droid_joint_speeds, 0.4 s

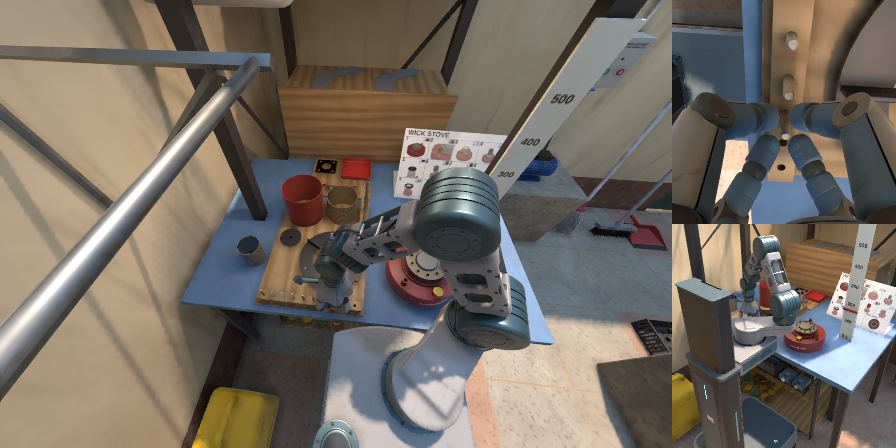R joints 39 -115 27 123 0 30 117, 266 209 68, 0 0 -100, 75 -66 0, 18, tips 0 -19 158, 19 0 158, 0 18 158, -18 0 157. Torso joints 590. Base. Head 7 53. Camera 14 172 794, 60 7 -79, 12 -99 0

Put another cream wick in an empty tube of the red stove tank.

[-0.01, 0.00, 0.00, 0.00, 0.00, 0.00, -0.04, 0.97, 0.000, 0.018, 0.000, -0.017, 0.000, 0.000, 0.000, -0.019, 0.000, 0.012, 0.000, -0.001, 0.000, 0.000, 0.000, 0.000, 0.00, 0.00]
